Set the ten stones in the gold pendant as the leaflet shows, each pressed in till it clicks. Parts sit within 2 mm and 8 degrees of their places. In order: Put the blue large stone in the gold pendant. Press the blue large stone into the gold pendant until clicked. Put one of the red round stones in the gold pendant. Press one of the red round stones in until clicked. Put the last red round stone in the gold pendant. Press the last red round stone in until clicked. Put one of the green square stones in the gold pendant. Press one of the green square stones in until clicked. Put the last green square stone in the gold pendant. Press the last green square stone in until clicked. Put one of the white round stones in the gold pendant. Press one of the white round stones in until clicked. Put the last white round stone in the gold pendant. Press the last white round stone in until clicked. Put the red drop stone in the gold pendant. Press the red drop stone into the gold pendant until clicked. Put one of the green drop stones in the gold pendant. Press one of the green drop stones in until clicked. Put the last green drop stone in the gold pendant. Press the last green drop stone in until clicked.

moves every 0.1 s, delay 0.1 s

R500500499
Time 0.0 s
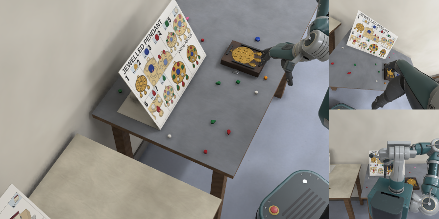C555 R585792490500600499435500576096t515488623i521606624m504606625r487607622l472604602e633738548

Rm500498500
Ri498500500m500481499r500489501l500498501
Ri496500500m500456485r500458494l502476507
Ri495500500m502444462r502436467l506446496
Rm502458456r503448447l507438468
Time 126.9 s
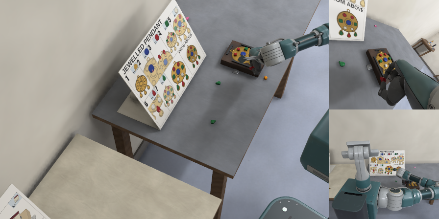C555 R582854549499600499492500600003t518534606i519558608m507545563r490542556l478542551e664801546

R516507530501522499500
R513508523501518500500
R509508515500512500500
R505507509500507500500
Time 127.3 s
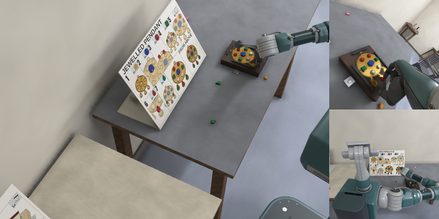C555 R588857562500600500523500597003t518534606i519558608m507545563r490542556l478542551e665802546

R502505503
R500503500
hold
hold
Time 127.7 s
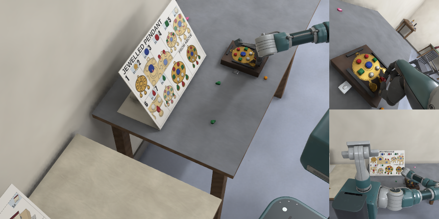C555 R589859564500600500527500596003t518534606i519558608m507545563r490542556l478542551e665802546

hold
R501501500500501500500
R503502502500502500500
R502502501500502500500t500503499i501494496r500501500
R501502500
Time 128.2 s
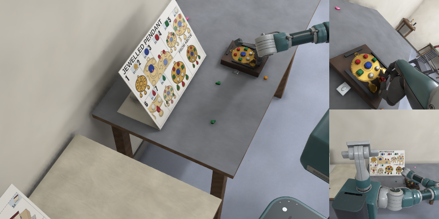C555 R590860565500600500528500596003t518534606i519558608m507545563r490542556l478542551e665803546

R500503499
R500503499
hold
hold
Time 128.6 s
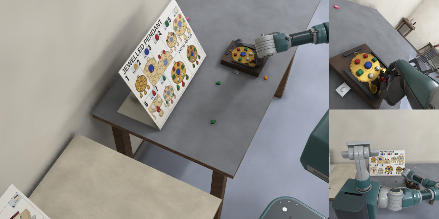C555 R590861565500600500529500596003t518533606i519558607m507545563r490543556l478542551e665803546

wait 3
Rt500501500i500497499
R500499498t500500501i500499500
R500496498t500499500i500501500
R500493499t500498500i500502500
R499492500t500498499i500502499
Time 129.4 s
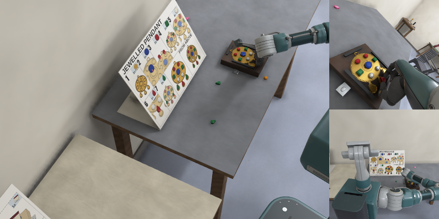C555 R590861565500600500529500596004t518533607i519559608m507545563r490543556l478542551e665803546

R499494499t500498500
R499497499t500499500i500502500m500500501
Rt500501500m500499505r500498504l501498503
Rt500501500m500499506r500499504l500498505
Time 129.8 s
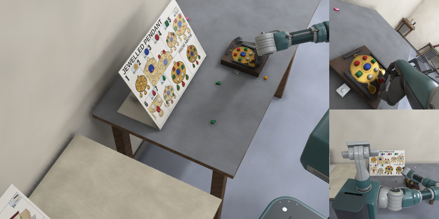C555 R590859565500600500529500596008t518530607i519561607m507545563r490543556l478542551e665802546

Ri499501500m500500506r500498507l500499504
Rt500503500i500498500m500500508r500499507l500499506
Rt500505500i500496500
hold
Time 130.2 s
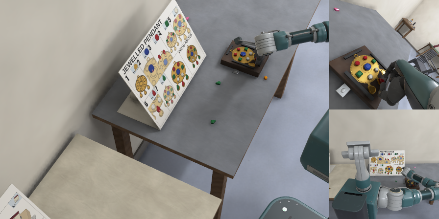C555 R590859565500600500529500596006t518532606i518562607m507544571r490540563l478540556e665802546

Ri500495500
Ri500495500
Rt500501500
Rt500502500i501495500
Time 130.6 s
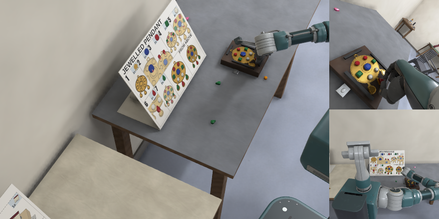C555 R590859565500600500529500596000t518536607i519556608m507544575r490540566l479539559e665802546

Rt500503500
hold
Rt500504500
Rt500505500
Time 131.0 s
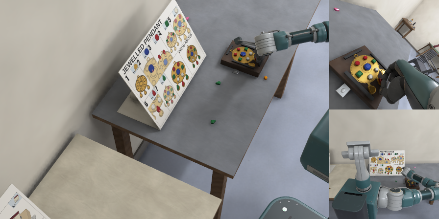C555 R590859565500600500529500596000t518538607i519552608m507544575r490540566l479539559e665802546

R500502499t500501499i500498499m500500499
R500505499t500502498i500496498m500500497r500500498l500501498
R500507498t501504497i501494497r500500497
R500509498t501510494i502490494m500500497l501500497
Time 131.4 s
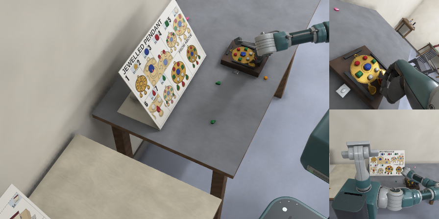C555 R589859565499600500529500596000t518540606i519551607m507544573r490540565l478539558e665803546

R500511498t502515491i503486491m500500497r500500497l501501498
R500512498m500500497r500500497l501501498
R500513498m500500497l500500498
R501514498i503486492m500500497r500500497l500500498
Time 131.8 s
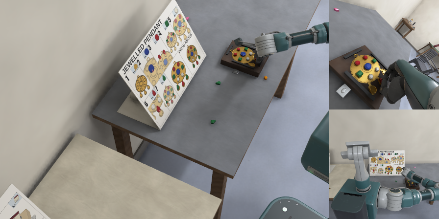C555 R589860565499600501529500596000t518540605i520551606m507544569r490540561l479540556e665803546

Rm500500497l500500498
Rm500500497r500500497l500501498
Rm500500497l500501498
Rm500500497r499501498l500501498
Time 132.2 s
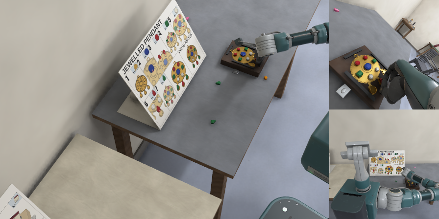C555 R589860565498600501529500596000t518540604i520551605m507544566r491540558l479541553e665803546

R500513498t502514493i503487493
R500507498499500498500t501508496i501494496m500500501r500500501l501499501
R499500497499499498500t500496502i499507501m499500507r500501504l501498503
R494491495500496499500t500488502i498516502m499500506r500499505l501498507e497495501
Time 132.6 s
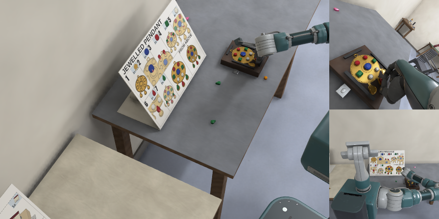C555 R590860565499600500529500596000t518540604i521551605m507544564r490541558l479541552e665803546

R486483492500492499500t499488501i496517502m500500506e494491503
R478482487500487500500t499489502m500500506r500500502e490494503
R472488483500483500500t500494501r500500502l500500502
R469494483500481500500t500497500r500500502
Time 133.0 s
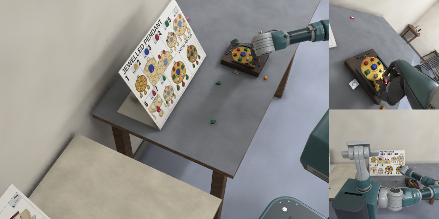C555 R582854561500600500514500599013t517528606i517568607m506543573r490540563l479539559e662801547

R469498483500481500500r500500502
R469500483500481500500r500500502
R468501483500481501500
R468504483500482501500
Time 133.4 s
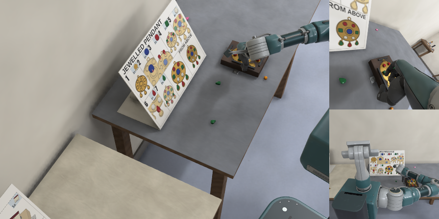C555 R569854554501600500485500599015t517526606i517568607m506544575r490540565l479539560e654802547

R469506483500482500500e483502501
R469509483500481500500e482503500
R469512483500481501500e484506499
R474516485500484501500e485508498
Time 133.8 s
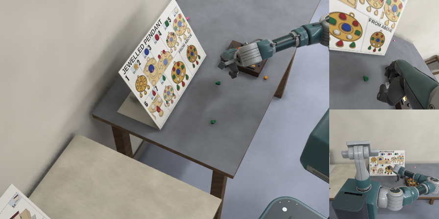C555 R555857546501600500458501591015t517526606i517568607m506544575r490540566l479539560e646804547

R481518489500488501500e489508498
R489516493500493501500
R495513496500497501500
R498508497
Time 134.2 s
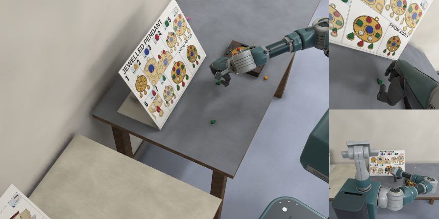C555 R548864542500600500445500583015t517526606i517568607m506544575r490540566l479539560e641807546

R499504498
hold
hold
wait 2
R502502500
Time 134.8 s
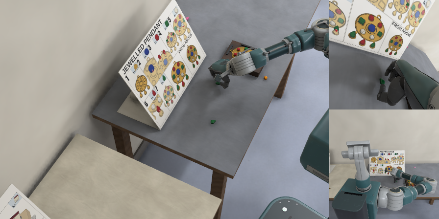C555 R547866542500600500444500583015t517526606i517568607m506544575r490540566l479539560e640808546

R504505502
R503507501
R501508499
R500507498
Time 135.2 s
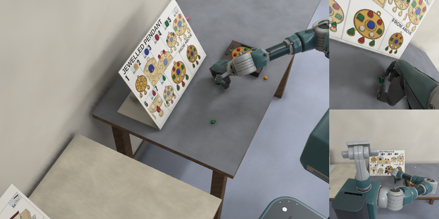C555 R548869543500600500444500583015t517526606i517568607m506544575r490540566l479539560e642809546

R500504499
hold
R500501499i500500501
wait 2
R500499498t500502500i500498501
R500498498t500504501i500496501
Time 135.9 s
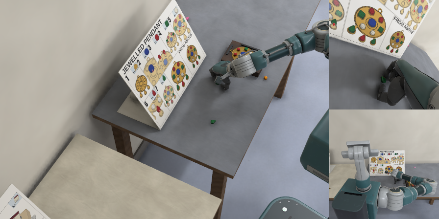C555 R548870543500600500444500583014t517526606i517567607m506544575r490540566l479539560e641810546

R500498498
Rt500504500i500495500
Ri500495500
Ri501495500
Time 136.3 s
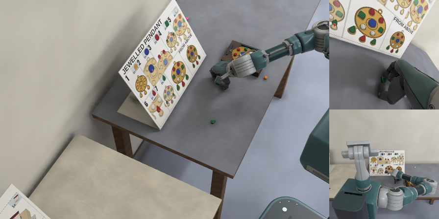C555 R548870542500600500444500583009t517530607i518564608m506544575r490540566l479539560e641810546

Rt500502500i501495500
Rt500503500i501495500
Rt501500500i500499499
Rt500501499i500498498m500500499r500500499l500500499
